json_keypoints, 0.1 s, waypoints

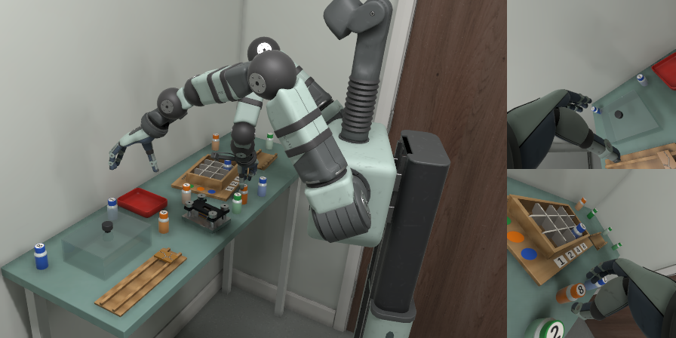R 336 -322 80, -1 -4 -100, -12 -99 4, 47, tips 13 10 104, 20 69 105, 5 69 105, -8 34 55. L 561 29 271, 0 0 -100, -100 0 0, 81, tips 13 10 103, 18 -89 104, 3 -89 105, -11 -90 102. Base. Camera 157 1059 825, 10 -89 -45, -99 -15 8
{"right": {"points": [337.5, -317.9, 199.6, 339.9, -289.3, 78.4, 332.0, -355.5, 81.0], "thumb": [12.6, 9.6, 104.2], "index": [20.2, 68.5, 105.1], "middle": [5.2, 69.3, 105.1], "ring": [-8.2, 33.5, 55.2]}, "left": {"points": [560.8, 29.2, 391.4, 510.3, 29.4, 271.5, 610.9, 29.4, 271.4], "thumb": [12.6, 10.3, 103.3], "index": [17.8, -89.0, 104.3], "middle": [3.4, -89.5, 105.3], "ring": [-10.6, -90.1, 102.1]}, "base": [0.0, 0.0, 0.000]}

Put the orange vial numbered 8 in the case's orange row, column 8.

{"right": {"points": [339.4, -317.9, 184.3, 340.3, -301.5, 63.5, 335.4, -343.3, 65.2], "thumb": [12.6, 23.1, 104.2], "index": [20.2, 54.9, 105.2], "middle": [5.2, 55.9, 105.1], "ring": [-8.3, 33.6, 55.0]}, "left": {"points": [561.2, 29.1, 391.1, 510.8, 29.2, 271.1, 611.4, 29.3, 271.1]}, "base": [0.5, 0.1, 0.001]}
